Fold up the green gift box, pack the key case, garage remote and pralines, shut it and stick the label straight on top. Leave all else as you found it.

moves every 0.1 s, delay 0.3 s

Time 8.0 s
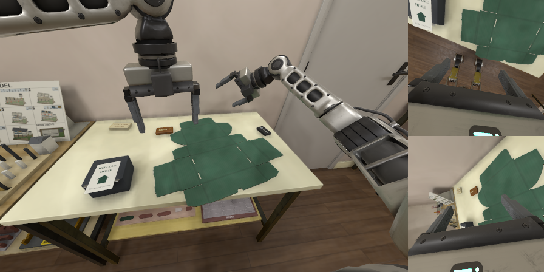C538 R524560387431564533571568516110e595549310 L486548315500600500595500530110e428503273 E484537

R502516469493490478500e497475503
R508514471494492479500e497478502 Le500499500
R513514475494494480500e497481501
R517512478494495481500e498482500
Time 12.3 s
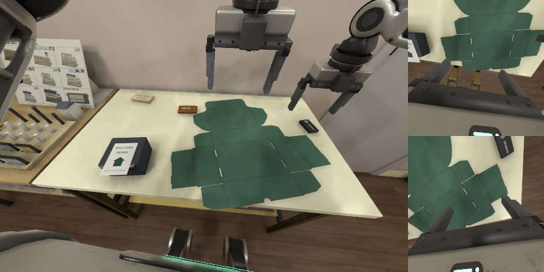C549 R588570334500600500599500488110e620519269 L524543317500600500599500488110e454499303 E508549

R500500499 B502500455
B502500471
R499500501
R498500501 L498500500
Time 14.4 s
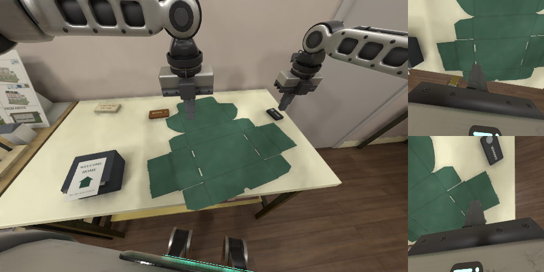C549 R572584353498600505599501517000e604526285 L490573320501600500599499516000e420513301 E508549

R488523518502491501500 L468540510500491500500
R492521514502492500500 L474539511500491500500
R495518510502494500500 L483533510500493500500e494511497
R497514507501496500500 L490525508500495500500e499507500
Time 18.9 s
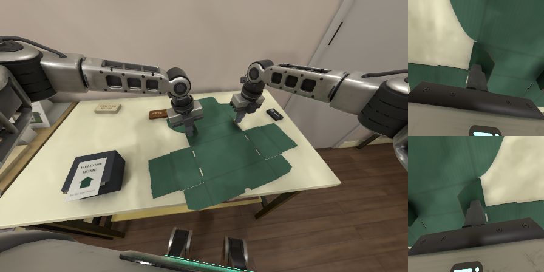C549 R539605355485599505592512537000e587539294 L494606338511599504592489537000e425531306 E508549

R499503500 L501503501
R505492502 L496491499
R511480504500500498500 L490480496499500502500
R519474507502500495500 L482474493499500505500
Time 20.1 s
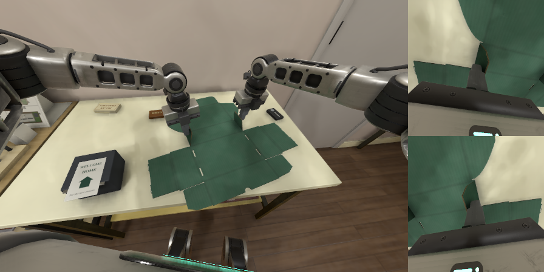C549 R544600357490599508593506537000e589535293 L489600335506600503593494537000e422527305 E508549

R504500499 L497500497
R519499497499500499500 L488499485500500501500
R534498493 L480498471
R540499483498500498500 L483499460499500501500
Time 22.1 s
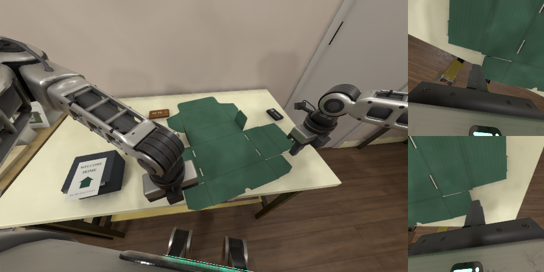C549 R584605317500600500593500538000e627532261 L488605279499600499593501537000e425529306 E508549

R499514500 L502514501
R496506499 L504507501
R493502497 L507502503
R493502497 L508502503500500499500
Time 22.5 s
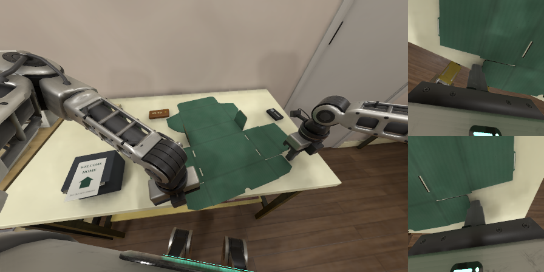C549 R584613316500600500593500538000e626535262 L489613279499600500593501537000e426535307 E508549

R496501498 L505501502
R495493498 L506493502
R494484497 L508484503
R489477496 L511477505
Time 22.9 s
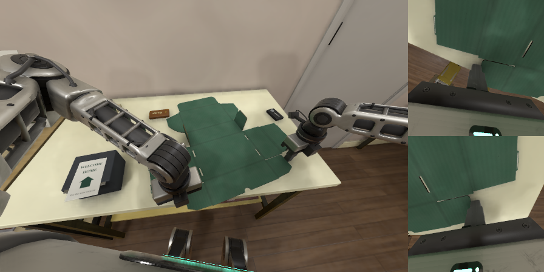C549 R583613316501600501593499537000e626535263 L490613279498600499593502537000e428536307 E508549

R488478495 L511477505e505482501
R497491499499500502500 L502490502
R508508503 L491506498
R510521504 L489520497
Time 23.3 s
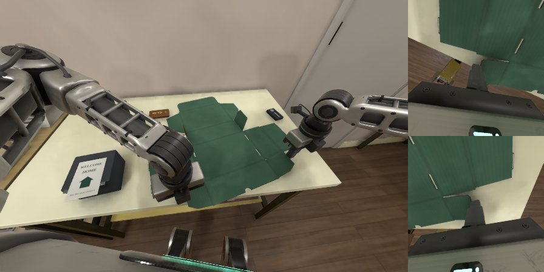C549 R581604315502600501593498537000e627533262 L492605280498600499593502537000e429530308 E508549

R505524502 L495524498
R498516499 L503516501
R494503498e499498502 L507503502
R493491497e500492501 L507491502
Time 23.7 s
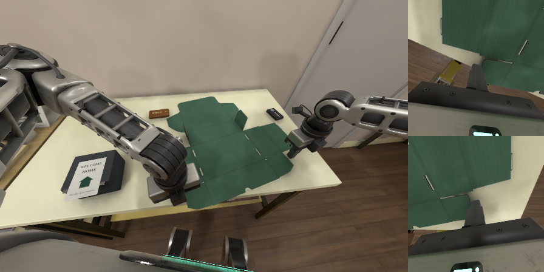C549 R584611316500600500593500537000e627535262 L489611279500600500593500537000e426534307 E508549

R492484497 L507484503
R488481495 L511480505
R485480494 L515479506
R481482493 L519481508
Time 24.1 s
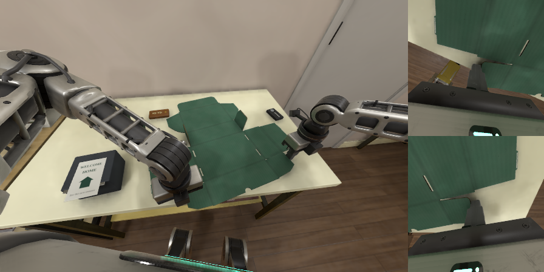C549 R582609315501600500593499537000e626533262 L491609279499600499593501537000e428533307 E508549

R477486491 L523485510501500498500
R472492490499500503500 L528491512502500497500
R471498489498500505500 L530498512502500496500
R472503489498500506500 L528503510502500495500e515502504
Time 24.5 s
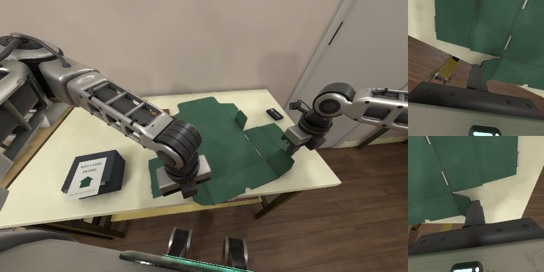C549 R575600313500600500593500537000e626531264 L498601282500600500593500537000e433528309 E508549

R474508490498500506500 L526508509502500494500e513504503
R476514491498500506500 L524514509502501493500
R478518492497500506500 L521518508502501494500
R484521494498500504500 L515522506502500496500
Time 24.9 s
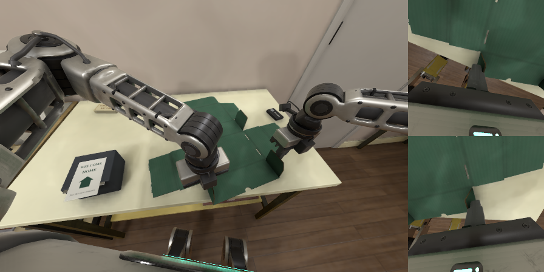C549 R562602308492600497592509537000e624532267 L511602287507600503592492537000e441529310 E508549

R490522496 L510522504
R495514498 L505514502
R499503500 L501503501
R504491502500500500500 L497491499
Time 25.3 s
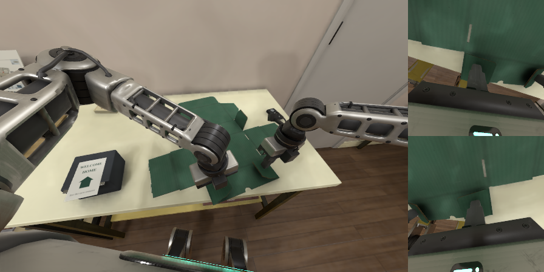C549 R556610305487599495592514537000e621537269 L517610290512599505592487537000e445536311 E508549

R510480504500500499500e505486495 L491480497499500501500
R518474507502500496500e505484494 L482475493498500504500
R523478508502500494500 L477478491498500506500
R516487506502500495500 L484487494499500505500
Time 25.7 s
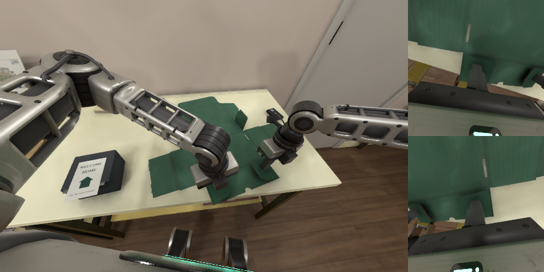C549 R559605306489599496592512537000e622535268 L514605289511599504592488537000e443534311 E508549

R506495503501500498500 L494495498
hold
hold
R502498500501489501500 L494490497501511500500
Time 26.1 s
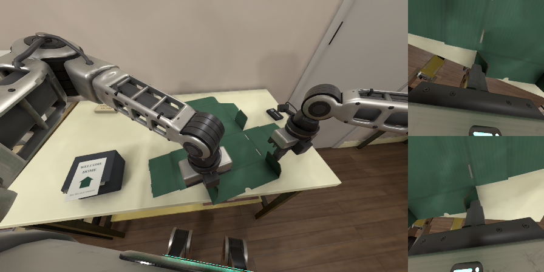C549 R564600308494600498593506537000e624531266 L509601287506600503593494537000e440529310 E508549

R503495501501478501500 L490479496502522500500e488481497
R504494501502474501500 L498476498503527500500
R504494502502474501540 L512480502503527500540
R505494502502474501540 L524489505503527500540
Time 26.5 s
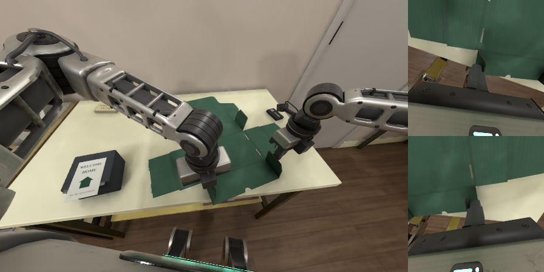C549 R565599309494600498586507551000e624531266 L506596286506600504597493522000e437525310 E508549

R504493502502474502540 L529496507504527499540
R504494501502474502540e501495497 L530500508504527499540
R504494501502474501538 L531500509503527500540
R503493501502474501500 L531500508503527500530
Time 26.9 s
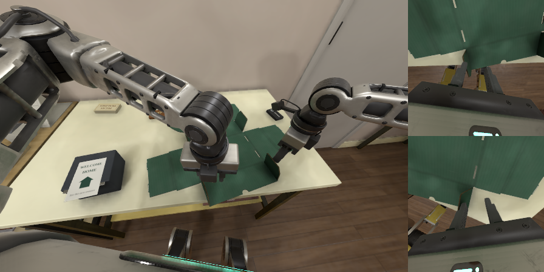C549 R567597309492600498560506580052e625531264 L515591287508599506598493481053e444522310 E508549

R503493500502474501500 L531500508504527499500e525499499
R502493499502474501500 L531500508504527499500
R501494498502474501500 L531500508504527499500
R499495497501474501500 L531500508503527499500
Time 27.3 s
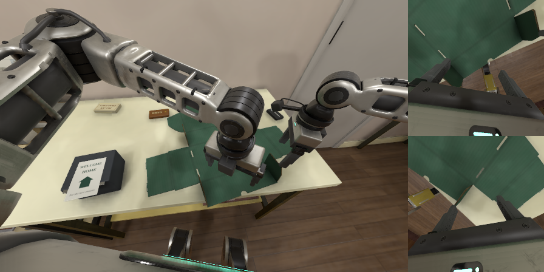C549 R568594310491600498525504597090e626529263 L528590291511599507582495444110e455522311 E508549

R496497496501474501500 L530500508503526500500
R494499495502474502500 L527500507503524500500
R494501495502475502500 L523500505503520499500
R497501497501485501500 L514500503502512499500
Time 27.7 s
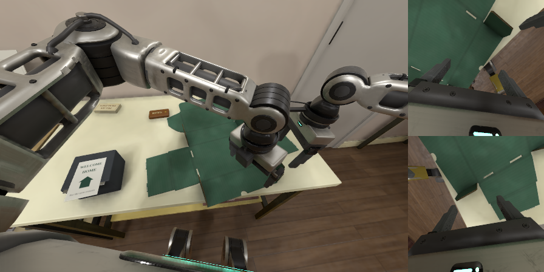C549 R568591309491600497486502599090e626529262 L541590295514599507554498416110e465524310 E508549

R498500499500495500500
R499500500500499500500
R500500500
hold
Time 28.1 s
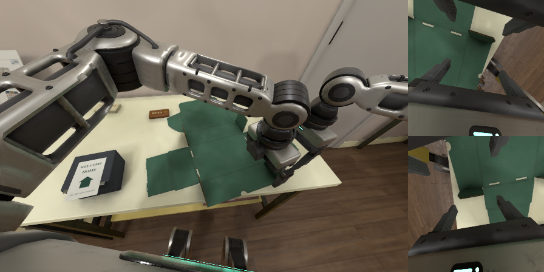C549 R566592307490599496463500593090e626530262 L548590297516599506537500407110e469525309 E508549

R500501500 L499503500
R499507498500501500500 L497519497500501500500
R497513497500502500500e499500501 L494536494500503500500e498515502
R497516496e499502501 L492544493500504500500e499518502
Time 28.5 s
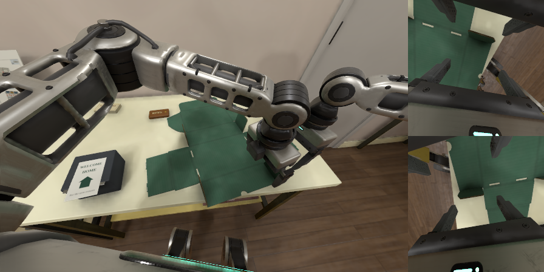C549 R566592307490599496463500593090e626530262 L547591297516598507537500407110e469525309 E508549

R497515496500502500500 L492543494500503500500
R497516495 L495533496
R497516496500502500500 L499522499
R497516496 L500516500
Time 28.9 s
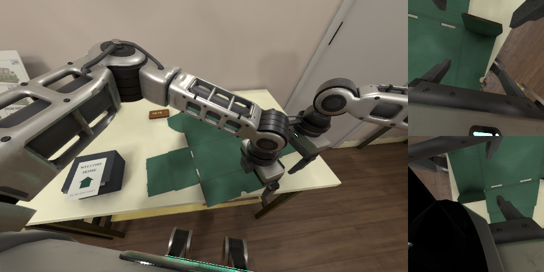C549 R565599305490599496465500594090e626532263 L544610294516599506533500405110e469534309 E508549

R497515497500501500500 L500519499
R498510502500501500500 L501520497
R498503507 L501519494
R498496509 L502518493
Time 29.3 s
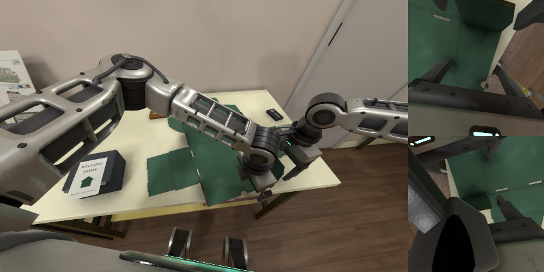C549 R564605304490599496467500594090e626535264 L545613294515598511533505406110e471536310 E508549

R498490509 L502517492
R498486511
R497484515
R495484519
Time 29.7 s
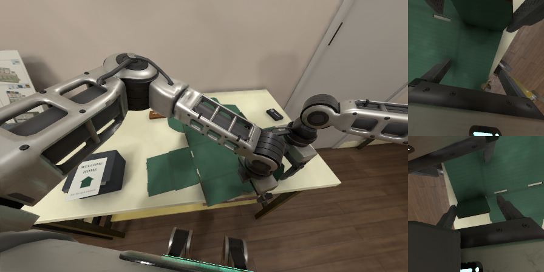C549 R563604306490599496467500595091e625534266 L545613294514598514534509406110e473536309 E508549

R495485522
R494487526
R493490527
R492495528e487494515
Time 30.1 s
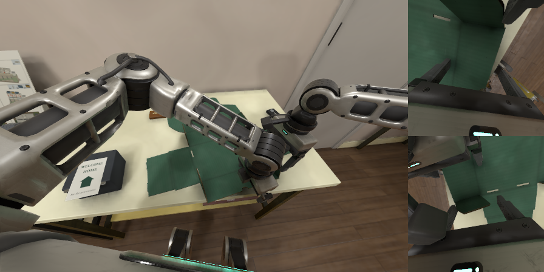C549 R561597311491599495467502594092e622532270 L545613295514598514534509406110e473536309 E508549

R492499528
R493504529
R493507527
R494511524
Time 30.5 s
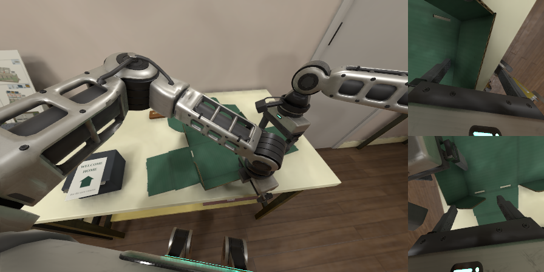C549 R558592321491599495467502594091e616529276 L545612294514598514534509406110e473535309 E508549

R495512519 L502514492
R498512512 L501506495
R501511505 L500497498
L499491500e489496503
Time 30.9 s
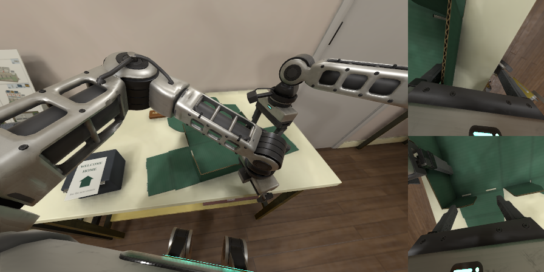C549 R554593331490599495468501595090e610530282 L545612294514598514534508406110e473535309 E508549

R502509499 L498487505e489492503
L494490523
L487495542
L484498552
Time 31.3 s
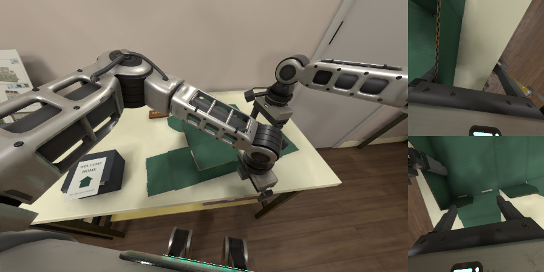C549 R554594332490599495468501595090e609531282 L544609296516598507532501405110e469534310 E508549

L484500549
L490503533
L496506516
L499509505
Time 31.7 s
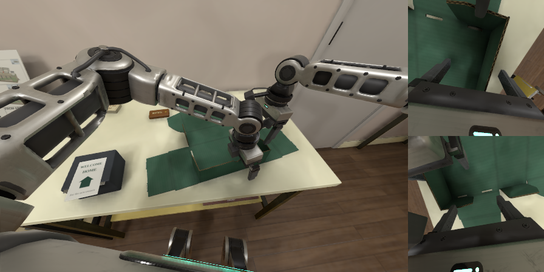C549 R554594331490599495468501595090e609531282 L537608316516598506533500406110e459534311 E508549

L500512501
L500517501e503507499
L500519501e503508499
L500519501e502509499
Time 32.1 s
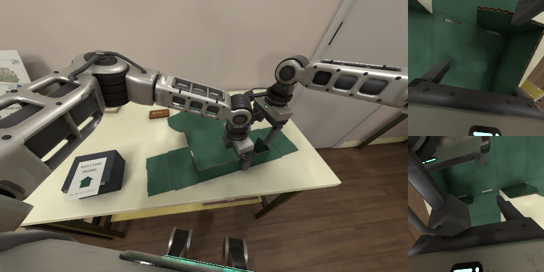C549 R554594332490599495468501595090e609531282 L536611318516598506533500405110e458537311 E508549

Le500510499
hold
hold
R502499500
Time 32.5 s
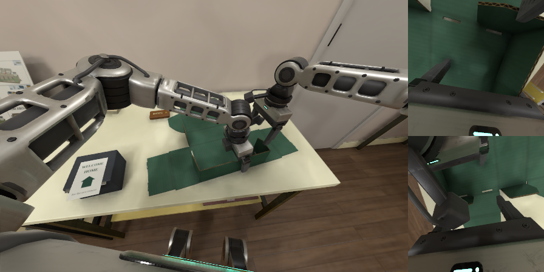C549 R554595332490599496467501595090e609531283 L536613318516598508533502406110e459537312 E508549

R501490504
R494487523
R487491542
R484495551
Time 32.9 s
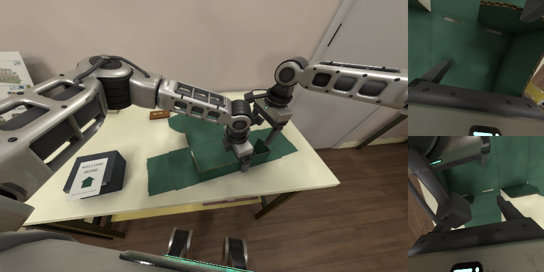C549 R554593332490599496467501595090e609531283 L536613318516598508533502406110e459537312 E508549

R485497550
R488503540
R492512528
R497523515
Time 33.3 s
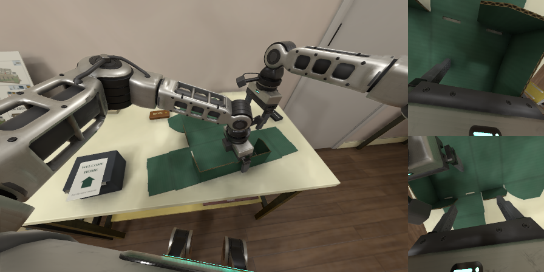C549 R548589350490599496467500595090e593531293 L536613318516598508533502406110e459537312 E508549

R500531506
R501535501
R501533499e500512500
R502521496
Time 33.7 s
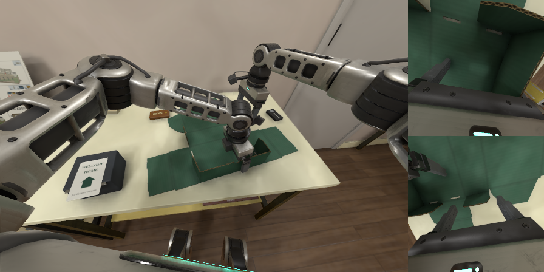C549 R545599357490599496468500595090e584536296 L536613318516598508533502406110e459537312 E508549

R503506495
R504496494
R503491494
R504489491
